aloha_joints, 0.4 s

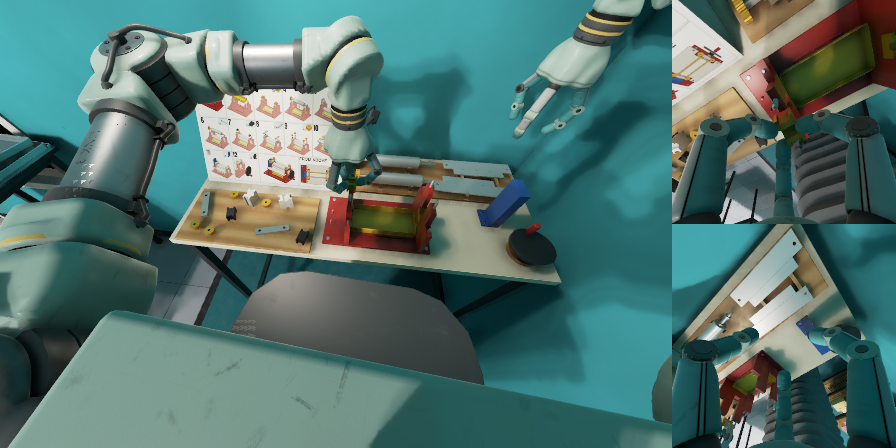R joints 117 30 -122 53 -97 110 -42, 621 -319 229, 1 1 -100, -92 -40 -1, 65, tips 0 -41 147, 35 21 147, -35 21 147. L joints 99 23 -89 105 -116 109 -39, 458 48 144, 0 -4 -100, 6 -100 4, 20, tips 0 23 133, 12 -9 131, -14 -9 132. Torso joints 308. Base. Camera 98 12 511, 56 10 -83, 18 -98 0
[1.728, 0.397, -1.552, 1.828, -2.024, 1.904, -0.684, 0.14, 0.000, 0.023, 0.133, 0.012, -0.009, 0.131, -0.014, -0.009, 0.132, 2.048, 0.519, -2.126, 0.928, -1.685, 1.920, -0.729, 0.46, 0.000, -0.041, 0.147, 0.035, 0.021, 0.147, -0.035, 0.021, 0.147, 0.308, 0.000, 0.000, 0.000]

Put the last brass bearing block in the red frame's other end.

[1.703, 0.422, -1.538, 1.870, -2.042, 1.877, -0.646, 0.04, 0.000, 0.015, 0.128, 0.013, -0.004, 0.130, -0.011, -0.003, 0.128, 2.048, 0.519, -2.126, 0.928, -1.685, 1.920, -0.729, 0.46, 0.000, -0.041, 0.147, 0.035, 0.021, 0.147, -0.035, 0.021, 0.147, 0.308, 0.000, 0.000, 0.000]
